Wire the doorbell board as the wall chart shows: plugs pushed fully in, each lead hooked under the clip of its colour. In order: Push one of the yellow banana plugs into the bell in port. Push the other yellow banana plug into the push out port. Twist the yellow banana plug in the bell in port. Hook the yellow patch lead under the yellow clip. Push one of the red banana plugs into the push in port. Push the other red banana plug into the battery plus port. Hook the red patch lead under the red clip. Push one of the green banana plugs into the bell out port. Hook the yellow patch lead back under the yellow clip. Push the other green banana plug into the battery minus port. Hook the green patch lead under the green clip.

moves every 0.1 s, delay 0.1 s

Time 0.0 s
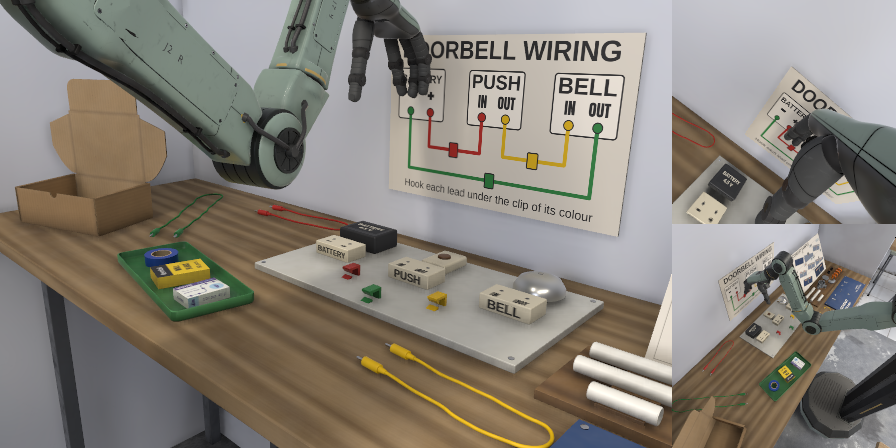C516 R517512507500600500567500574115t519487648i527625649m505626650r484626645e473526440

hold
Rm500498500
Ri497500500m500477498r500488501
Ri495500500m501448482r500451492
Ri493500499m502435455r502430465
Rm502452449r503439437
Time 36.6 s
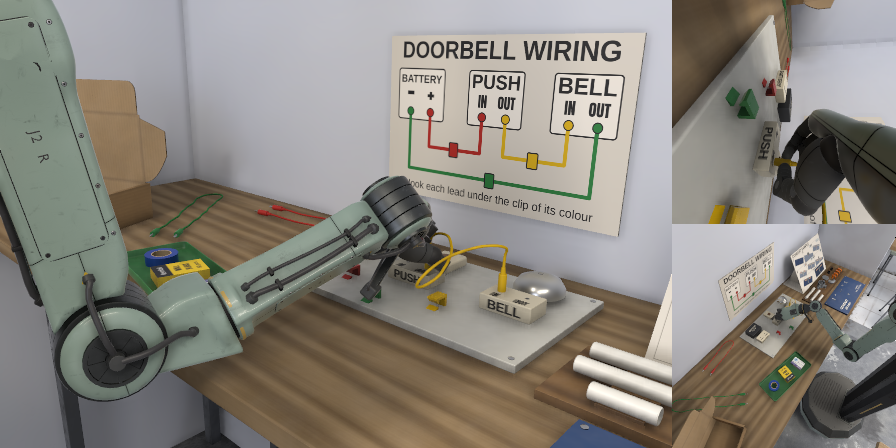C516 R536575472566561544455484588000t522544628i525567630m508554576r487551567e442562381

R500505501499509502500
R500504501498519503500
R499503501499522502500
R499503501500520501500
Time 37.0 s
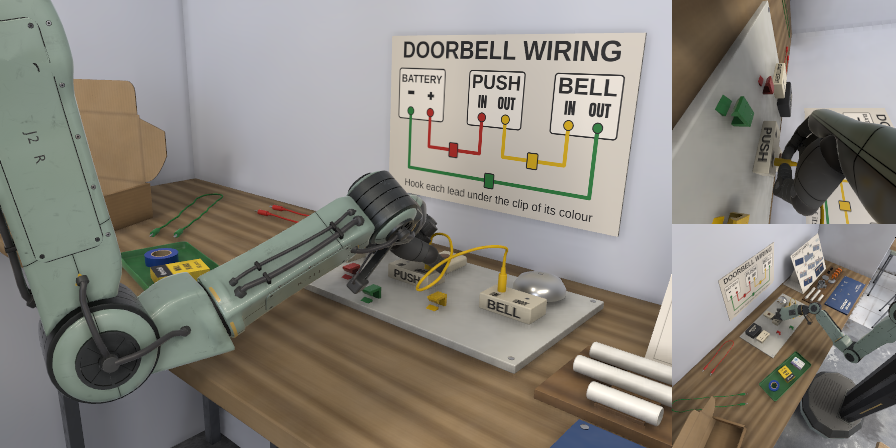C516 R537575472571563531473485595000t521544628i525567630m508554576r487551567e437563380

R500503500500519500500
R500503500500518500500
R499503500500517500500
R499503500500517500500
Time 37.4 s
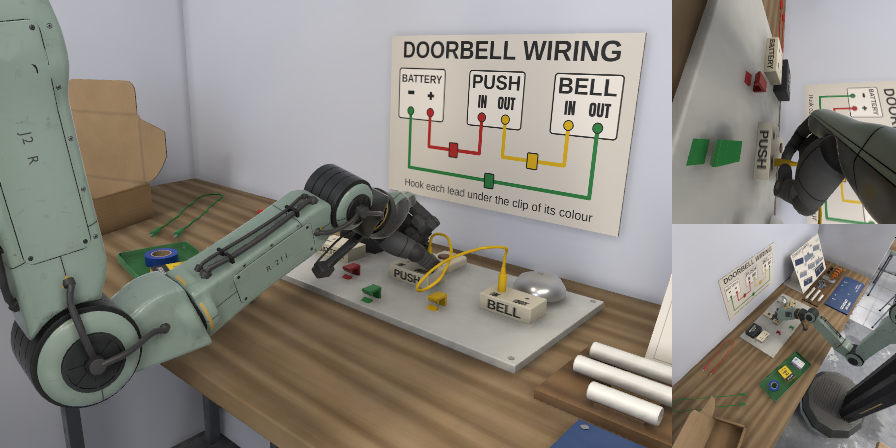C516 R537575471576564510500484599000t520544628i525567629m508554576r487551567e434563380

R500503500500517500500
R500503500499517500500
R500504500499519500500
R500504500500520500500
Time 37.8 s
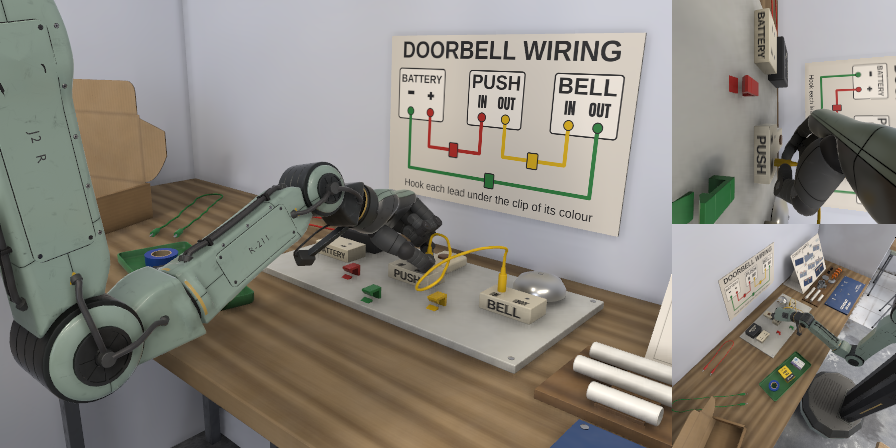C516 R537575470577564492523484596000t520544628i525567629m508554576r487551567e435563382

R500504500500521500500
R500504500499525500500
R500504500499529500500
R500504500499532500500
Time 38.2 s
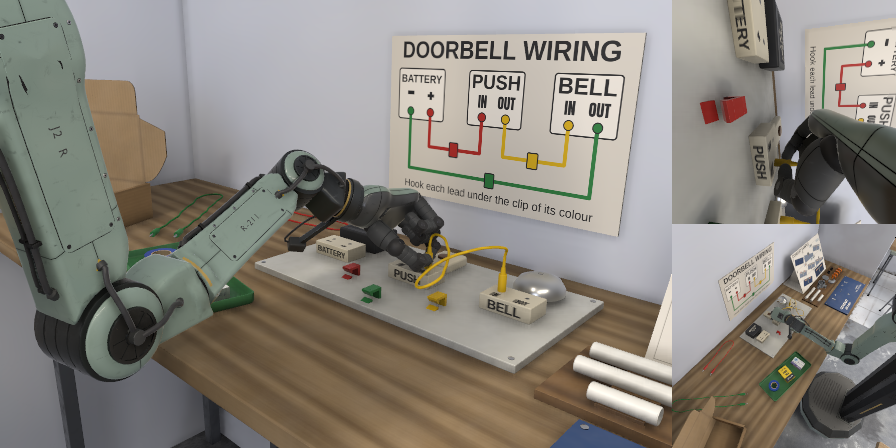C516 R537575470570564468553484584000t520544628i525567629m508554576r487551567e439562390

R500504500499533500500t506521487i504481489
R500504500499533501500
R500504499499533501500
R499503499499525500500t503511494i502490495
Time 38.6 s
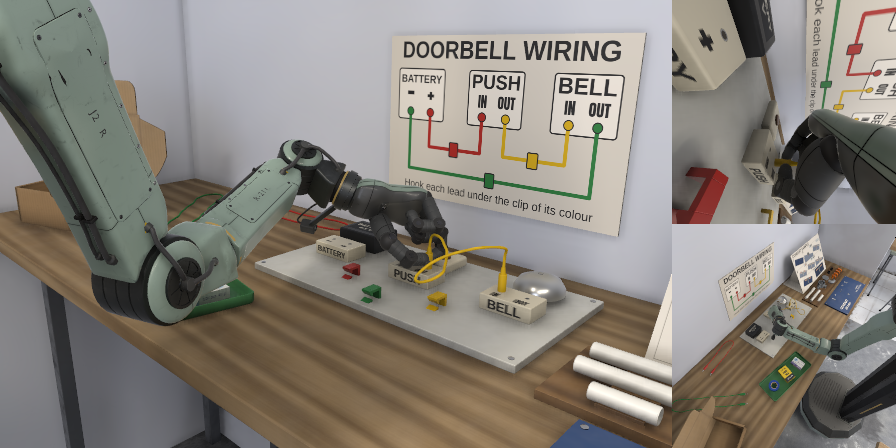C516 R536576469547564439586484549000t520544628i525567629m508554576r487551567e446555410

R499502499499512500500t500499500i500499500
R499501499500496501500i500500501
R499500498500481501500t500499500i500501500
R499499497500472500500
